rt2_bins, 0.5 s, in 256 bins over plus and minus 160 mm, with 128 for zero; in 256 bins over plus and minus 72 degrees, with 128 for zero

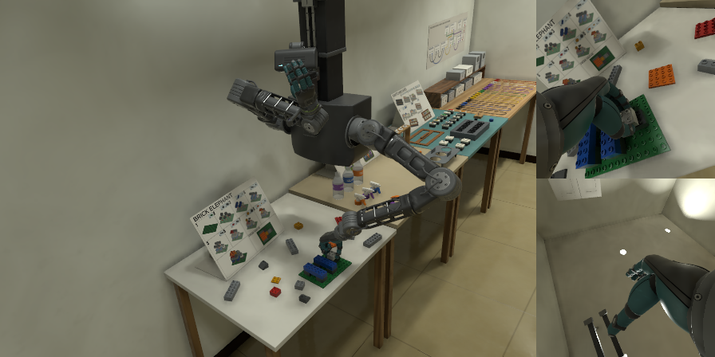R 396 159 1603, 11 -41 91, 63 73 25, 96, tips 15 -12 123, 21 106 124, 4 106 125, -13 107 122. L 241 176 807, -1 0 -100, -5 100 0, 26, tips 14 -24 124, 23 -64 126, 6 -66 125, -10 -43 55. Base. Camera 1350 999 1862, -62 -64 -44, -68 73 -11

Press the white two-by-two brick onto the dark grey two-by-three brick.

0 128 128 128 128 128 128 0 128 128 128 128 128 128 128 128 128 128 128 128 130 131 127 128 128 128 224 128 128 128 128 128 128 128 128 128 128 128 128 128 128 128
